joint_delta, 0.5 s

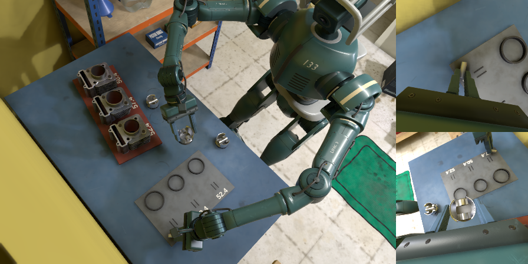R joints 89 27 -88 82 -68 63 -40, 520 3 957, -1 59 -81, 100 0 -2, 56. L joints 82 30 -98 44 -77 53 -22, 688 265 821, 36 -22 -91, -54 -84 -1, 12. Torso joints 349. Base. Camera 834 380 1866, -34 -35 -87, -85 51 13

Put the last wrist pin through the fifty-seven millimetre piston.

R498501499501499498500490 L560560428691423462563488 T502
